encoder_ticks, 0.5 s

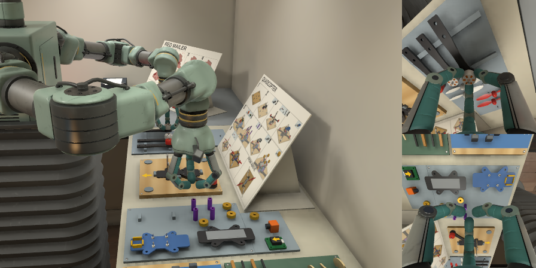R joints 92 57 -91 113 -124 109 50, 451 -295 128, 0 0 -100, -87 49 0, 14, tips 0 -16 133, 13 7 132, -12 7 133. L joints 65 59 -70 117 -141 115 107, 423 301 52, 0 0 -100, 1 100 0, 21, tips 0 19 145, 16 -9 146, -16 -9 146. Torso joints 360. Base. Camera 364 -1097 572, 12 92 -37, 99 -12 2
3098,2699,1008,3330,639,3286,2617,14,0,-16,133,13,7,132,-12,7,133,2782,2718,1255,3385,447,3356,3263,21,0,19,145,16,-9,146,-16,-9,146,360,0,0,2048

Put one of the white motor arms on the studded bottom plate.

3098,2700,1008,3330,639,3286,2617,14,0,-15,133,13,8,133,-13,8,133,2927,2554,1171,3478,480,3432,3038,6,0,1,136,-7,4,130,6,4,130,360,0,0,2048
